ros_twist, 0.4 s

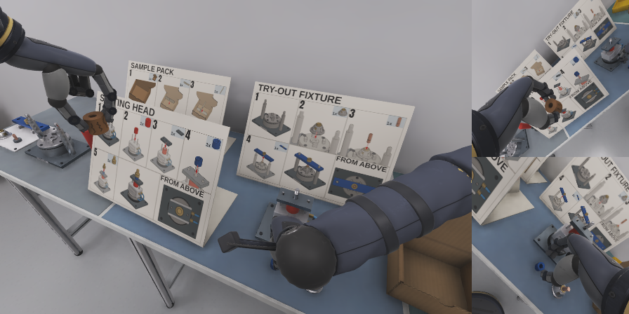R 388 -68 57, 0 0 -100, 100 -10 0, 34, tips 15 22 125, 23 71 125, 7 71 125, -10 40 66, -22 39 60. L 465 270 331, 0 0 -100, -86 51 0, 25, tips 16 -25 124, 24 -65 125, 7 -65 125, -10 -43 56, -22 -42 51. Base. Camera 135 6 532, 77 5 -64, 6 -100 0

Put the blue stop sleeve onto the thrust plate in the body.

right_twist: {linear: {x: -0.001, y: -0.001, z: -0.043}, angular: {x: 0.00, y: 0.00, z: 0.00}}
right_gripper: {position: 0.034}
right_thumb: {thumb_x: 0.000, thumb_y: 0.000, thumb_z: 0.000}
right_index: {index_x: 0.000, index_y: 0.000, index_z: 0.000}
right_middle: {middle_x: 0.000, middle_y: 0.000, middle_z: 0.000}
right_ring: {ring_x: 0.000, ring_y: 0.000, ring_z: 0.000}
right_little: {little_x: 0.000, little_y: 0.000, little_z: 0.000}
left_twist: {linear: {x: 0.000, y: 0.000, z: 0.000}, angular: {x: 0.00, y: 0.00, z: 0.00}}
left_gripper: {position: 0.010}
left_thumb: {thumb_x: 0.000, thumb_y: 0.000, thumb_z: 0.000}
left_index: {index_x: 0.000, index_y: 0.000, index_z: 0.000}
left_middle: {middle_x: 0.000, middle_y: 0.000, middle_z: 0.000}
left_ring: {ring_x: 0.000, ring_y: 0.000, ring_z: 0.000}
left_little: {little_x: 0.000, little_y: 0.000, little_z: 0.000}
cmd_vel: {linear: {x: 0.000, y: 0.000}, angular: {z: 0.000}}
